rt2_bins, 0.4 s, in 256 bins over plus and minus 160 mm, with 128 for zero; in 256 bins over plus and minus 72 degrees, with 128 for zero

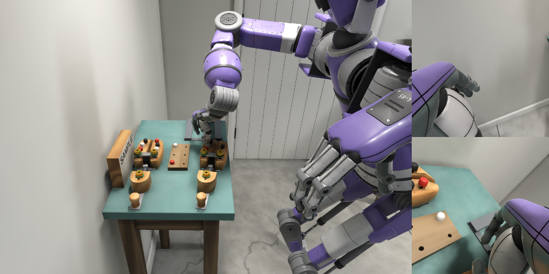R 463 -134 54, 2 -6 -100, 50 -87 6, 13, tips 17 27 106, 17 66 108, 6 44 74, -10 40 66. L 269 441 332, 0 0 -100, -98 -18 0, 96, tips 15 12 123, 21 -106 124, 4 -106 125, -13 -107 122. Base. Camera 438 709 573, 1 -85 -52, -100 -1 0

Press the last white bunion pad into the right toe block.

0 185 125 114 128 127 129 220 128 128 128 128 128 128 128 128 128 128 128 128 128 128 128 128 128 128 0 128 128 128 128 128 128 128 128 128 128 128 128 128 128 128
